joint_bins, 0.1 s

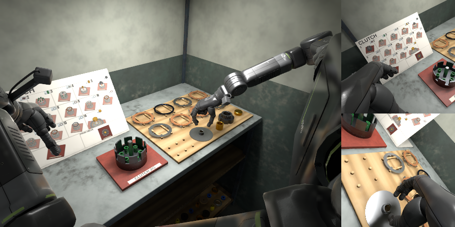R joints 35 84 -66 114 43 -31 42, 387 -380 825, 0 0 -100, 98 18 0, 37, tips 15 21 124, 23 73 125, 6 74 125, -10 40 66, -21 39 59. L joints 57 19 -20 74 57 -89 -1, 593 146 1014, -17 -30 -94, -87 49 0, 96, tips 15 12 123, 21 -106 124, 4 -106 125, -13 -107 122, -28 -104 102. Torso joints 322. Base. Camera 132 371 1349, 41 -74 -52, -87 -50 2

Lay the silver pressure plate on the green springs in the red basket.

126 125 127 126 124 129 131 99 128 128 128 128 128 128 128 128 128 128 128 128 128 128 128 128 128 128 128 128 128 128 255 128 128 128 128 128 128 128 128 128 128 128 128 128 128 128 128 128 128 128
